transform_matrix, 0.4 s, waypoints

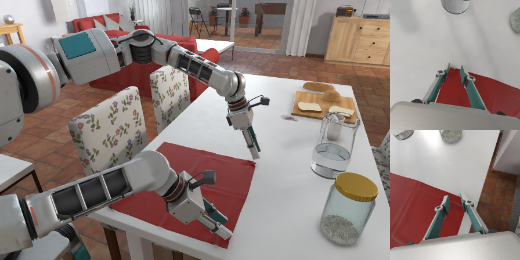R 761 213 792, 55 33 -77, 51 -86 0, 33. L 778 553 818, 40 4 -91, 13 -99 1, 33. Camera 876 -242 1341, -34 80 -49, 92 38 -1
right matrix: 0.662 0.514 0.546 0.761 0.394 -0.858 0.329 0.213 0.637 -0.003 -0.771 0.792; gripper: 0.033
left matrix: 0.905 0.128 0.405 0.778 0.121 -0.992 0.044 0.553 0.407 0.009 -0.913 0.818; gripper: 0.033

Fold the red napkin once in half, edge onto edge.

right matrix: 0.663 0.514 0.545 0.761 0.395 -0.858 0.329 0.213 0.636 -0.003 -0.771 0.792
left matrix: 0.917 0.067 0.394 0.773 0.060 -0.998 0.031 0.548 0.395 -0.005 -0.919 0.800
